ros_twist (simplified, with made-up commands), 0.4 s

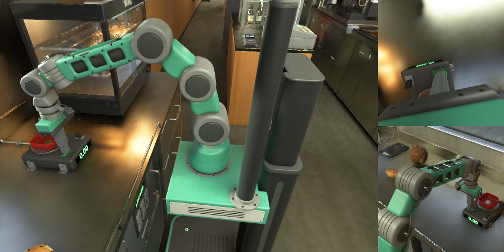R 574 47 955, 0 0 -100, 0 100 0, 0. Camera 49 654 1517, 10 -82 -57, -99 -12 0

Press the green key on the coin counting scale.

twist: {linear: {x: 0.001, y: 0.000, z: -0.019}, angular: {x: 0.00, y: 0.00, z: 0.00}}
gripper: {position: 0.000}
